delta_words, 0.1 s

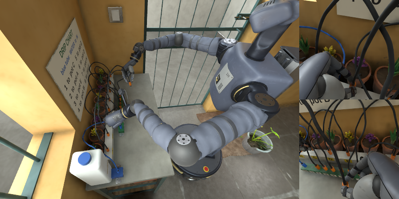R -98 585 666, 23 71 -67, -97 21 -12, 2, tips 15 35 124, 17 58 126, 7 45 62, -10 43 56, -22 42 51. L -197 651 416, -44 78 44, 71 1 70, 1, tips 13 -35 124, 17 -58 126, 6 -45 62, -10 -43 56, -22 -42 50. Base. Camera 751, 4 75 66, 100 -6 0

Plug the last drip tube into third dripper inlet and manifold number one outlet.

R right 27 up 6 near 19 tipaway 0 close 2t502515495i502484494r500500500l501499501 L right 1 up 1 close 1t503487496i501514495m500500500r500500500l501500500 B500500500
